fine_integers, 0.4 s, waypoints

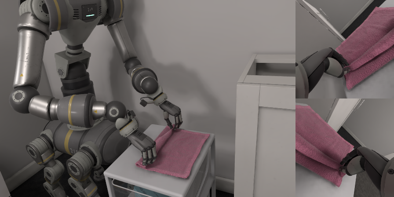R 592 -228 649, 0 0 -100, 100 5 0, 3, tips 13 32 104, 18 47 106, 4 47 105, -11 41 102, -23 43 92. L 572 2 649, 0 0 -100, -100 -4 0, 1, tips 13 -34 103, 17 -48 105, 3 -47 104, -10 -43 102, -23 -45 92. Camera 1005 -783 1152, -53 76 -37, 84 53 -12
59168,-22803,64902,21685,22691,-30,271,1282,3183,10449,1800,4692,10565,389,4735,10508,-1055,4117,10249,-2333,4289,9214,57165,203,64852,-22671,21688,13,146,1305,-3372,10315,1727,-4811,10499,338,-4746,10421,-1044,-4334,10233,-2273,-4522,9203

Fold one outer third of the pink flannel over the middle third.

59313,-22830,64871,21693,22675,-22,1595,1280,2323,10450,1790,5548,10567,328,5594,10510,-1054,5282,10298,-2431,5455,9213,57252,256,64857,-22671,21687,9,1035,1306,-2614,10366,1730,-5412,10502,337,-5549,10525,-1044,-5350,10232,-2382,-5629,9203
